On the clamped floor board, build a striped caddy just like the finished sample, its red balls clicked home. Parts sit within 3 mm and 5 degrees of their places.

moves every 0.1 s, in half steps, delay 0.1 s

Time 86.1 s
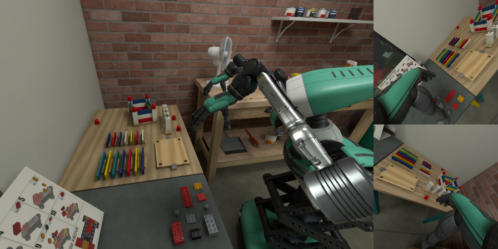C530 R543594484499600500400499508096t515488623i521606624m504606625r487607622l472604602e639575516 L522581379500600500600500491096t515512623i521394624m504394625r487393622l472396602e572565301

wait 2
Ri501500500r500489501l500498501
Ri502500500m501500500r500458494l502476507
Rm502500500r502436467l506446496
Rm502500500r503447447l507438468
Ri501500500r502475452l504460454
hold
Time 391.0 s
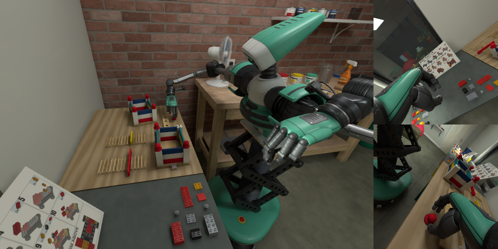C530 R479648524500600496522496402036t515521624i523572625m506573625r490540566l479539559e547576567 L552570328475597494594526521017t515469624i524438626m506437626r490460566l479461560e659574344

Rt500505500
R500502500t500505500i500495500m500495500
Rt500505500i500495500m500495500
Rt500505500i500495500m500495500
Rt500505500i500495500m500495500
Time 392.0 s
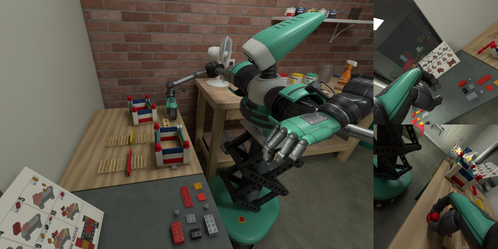C530 R479651524500600496522496402017t515529625i524560625m506563625r490540566l479539559e546577567 L552570328475597494594526521017t515469624i524438626m506437626r490460566l479461560e659574344

Rt502515496i499494498l501500497
R500496500i499492498m499492497r500500497
R502478494500502500500r500500497l501501498
R504458484500508500500i499492497m499491496l500500498
R507448456500524500500t501514495r500500497l500500498
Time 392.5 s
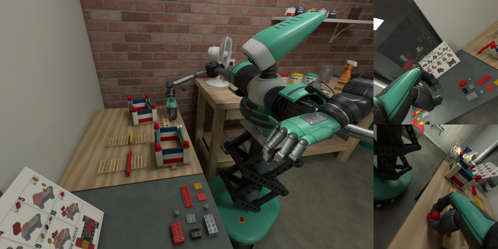C530 R480648523500600496520496402014t515532624i524561626m506562625r491540561l479540556e548576568 L552570328475597494594526521017t515469624i524438626m506437626r490460566l479461560e659574344

R513446426498540500500t501515495l500500498
R516444410498548502500i498492497r500501497l500501498
R518444406498550502500t501517494i498491497m500491496l500501498
R518442404496550500500t501519494i498490497m500490496l500501498
R516442404496552500500r499501498
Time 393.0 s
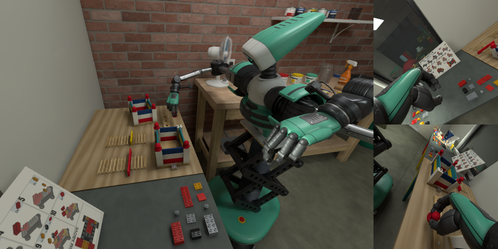C530 R483635504498600496486496401014t515532624i523561625m506562625r491541558l479541553e556574571 L552570328475597494594526521017t515469624i524438626m506437626r490460566l479461560e659574344

R516440404496552500500t501518494l500501499
R518442404496550500500r499501499
R520446402498552500500
R518454400498552500500e438486473
R516478406498538502500e427484461
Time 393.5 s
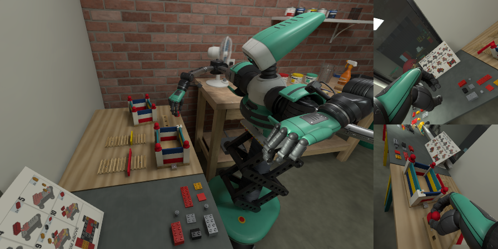C530 R489618475495600496438494422014t515533624i523561625m507562625r490542556l478542551e548572568 L552570328475597494594526521017t515469624i524438626m506437626r490460566l479461560e659574344

R514504416498522502500e429490457
R513518438498510500500
R507520460
R506512480
hold
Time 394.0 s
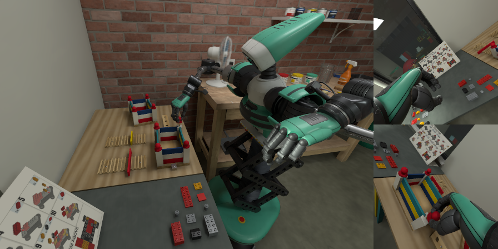C530 R492620458494600495427492432014t515533624i523561625m507562625r490542556l478542551e535571559 L552571328475597494594526521017t515469624i524438626m506437626r490460566l479461560e659574344

hold
hold
hold
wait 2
R500502500
R502506500502502500500
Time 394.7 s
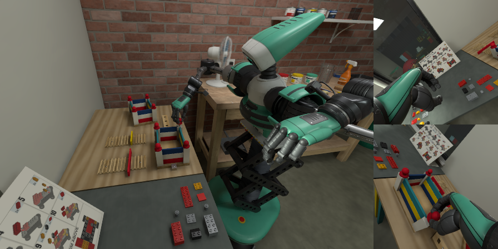C530 R492620458494600495427492432014t515533624i523561625m507562625r490542556l478542551e535571559 L552570328475597494594526521017t515469624i524438626m506437626r490460566l479461560e659574344

R504510500
R500510500502502500500
R496508500
R496508500
R500510500
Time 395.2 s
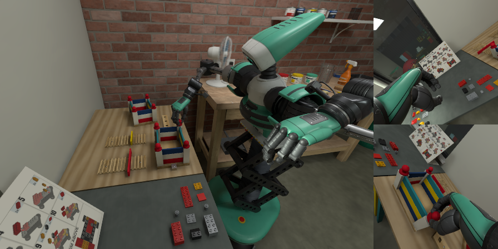C530 R492623458494600497426493433014t515533624i523561625m507562625r490542556l478542551e534571559 L552570328475597494594526521017t515469624i524438626m506437626r490460566l479461560e659574344

R502510500
R502508500
R500506500
hold
hold
R500508500t501517494m499489495r500501499
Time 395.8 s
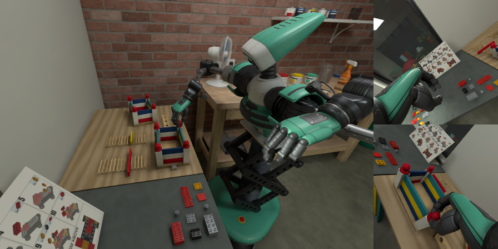C530 R492624458494600497426493433014t515533624i523561625m507562625r490542556l478542551e534572559 L552570328475597494594526521017t515469624i524438626m506437626r490460566l479461560e659574344

R500516500
R500520502
R500522502
Rt502519494m500491497
hold
R498512502
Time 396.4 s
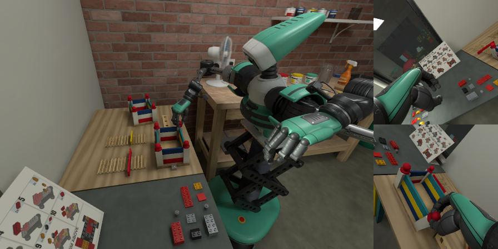C530 R492625457493600496426492433013t515533624i523561625m506562625r490543556l478542551e534572559 L553570328475597494594526521017t515469624i524438626m506437626r490460566l479461560e659574344

R498504502
R498502502
hold
R500502500
hold
Rt501514495i499492497m500493497
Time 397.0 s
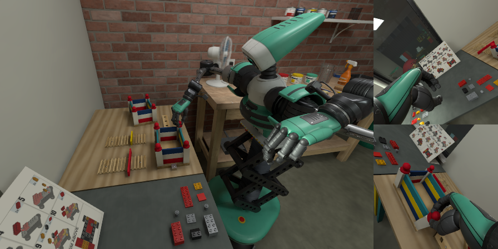C530 R492625458494600497426493433013t515533624i524561626m506562625r490543556l478542551e534572559 L552570328475597494594526521017t515469624i524438626m506437626r490460566l479461560e659574344

Rt500505499i500497499m500498499
Rt500499500i500501500m500501500
Rt500499500i500502500m500501500
Rt500498500i500503500m500502500
Rt500497500i500503500m500502500
Rt500493500i500506500m500506500r500499501l500499501
Rt499488501i500508500m500510500r500497503l500500503
Rt499487501m500511501r500498506l501498505
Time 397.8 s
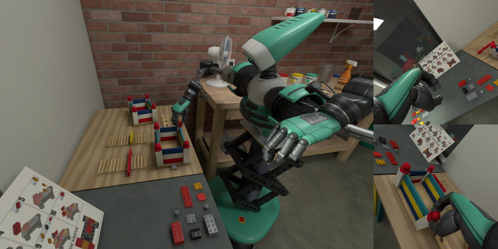C530 R492625458494600497426493433023t516528624i524567626m506566625r490542556l478541551e534572559 L552570328475597494594526521017t515469624i524438626m506437626r490460566l479461560e659574344

Rt500494501m500510501r500499504l501498506
Rt500499500m500503500r500500503
Rt500502500m500498500r500501504
Rm500496500l500500502
Rt500501500r500501503
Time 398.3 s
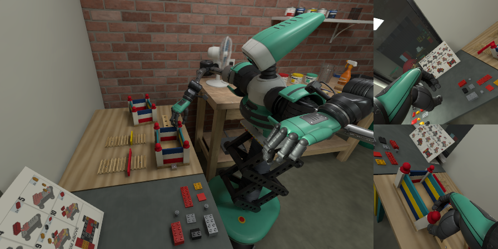C530 R492625458494600497426493433038t515520624i524572626m506575625r490540563l479539558e534573559 L552570328475597494594526521017t515469624i524438626m506437626r490460566l479461560e659574344

Rr500500502
hold
R500494500t500498500i500503500m500502500r500499501
R500472504t500493500i500508500m500507500
R500446512i500507500m500507500
R503428540
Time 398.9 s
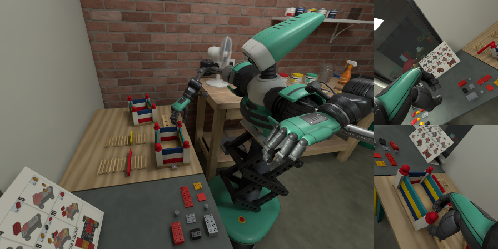C530 R492619459494600497426493433047t515516625i524578626m506578625r490540566l478539559e536571560 L552571328475597494594526521017t515469624i524438626m506437626r490460566l479461560e659574344

R507422572
R510422586
R510426584
R505442564
R503460544
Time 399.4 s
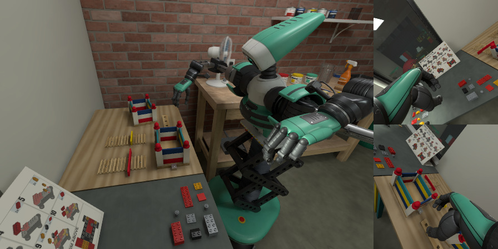C530 R494601477493600496426492433050t515514624i524580626m506580625r490540566l478539559e551570569 L552570328475597494594526521017t515469624i524438626m506437626r490460566l479461560e659574344

R500480522
hold
hold
R500500500
hold
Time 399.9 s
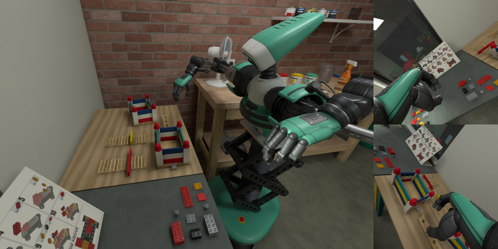C530 R494597481494600497426493433050t515514624i524580626m506580625r490540566l478539559e556570571 L552570328475597494594526521017t515469624i524438626m506437626r490460566l479461560e659574344

hold
hold
hold
hold
hold
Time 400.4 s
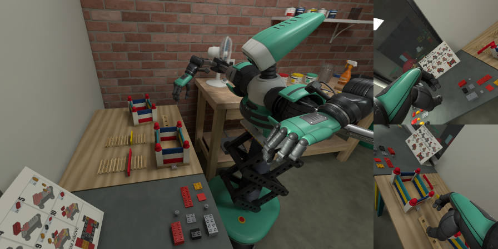C530 R494597481494600497426493433050t515514624i524580626m506580625r490540566l478539559e556570571 L552570328475597494594526521017t515469624i524438626m506437626r490460566l479461560e659574344

hold
hold
hold
hold
hold
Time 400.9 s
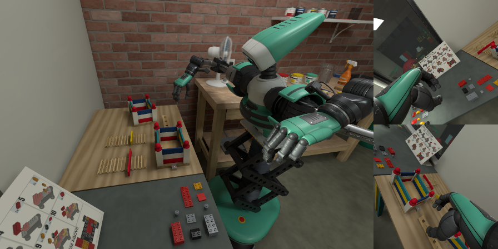C530 R494597481494600497426493433050t515514624i524580626m506580625r490540566l478539559e556570571 L552570328475597494594526521017t515469624i524438626m506437626r490460566l479461560e659574344

done
